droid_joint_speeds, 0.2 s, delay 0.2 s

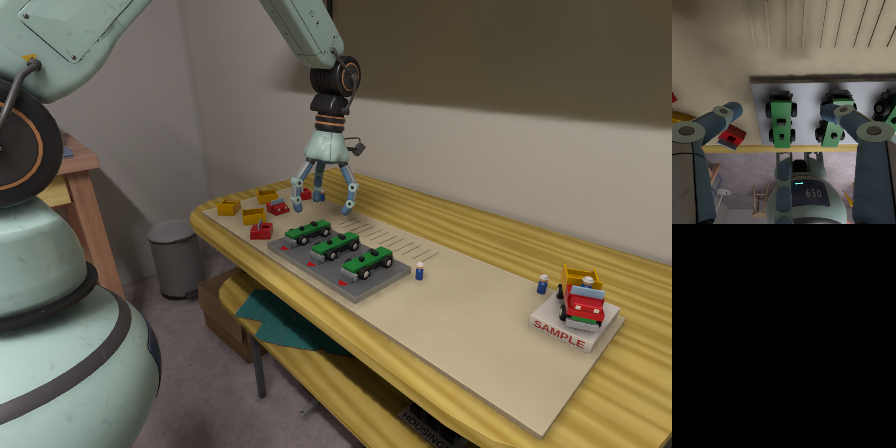R joints -9 35 96 1 53 129, 464 82 96, -19 0 -98, -51 -86 9, 97, tips 0 -60 147, 47 27 147, -48 27 147. Torso joints 290. Base. Camera -1 -508 384, 59 69 -41, 75 -66 -2

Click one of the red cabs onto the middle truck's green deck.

[-0.24, 0.21, -0.43, 0.01, 0.11, 0.35, 0.54, 0.000, 0.025, 0.000, -0.033, -0.019, 0.000, 0.029, -0.020, 0.000, 0.000, 0.000, 0.000, 0.00]
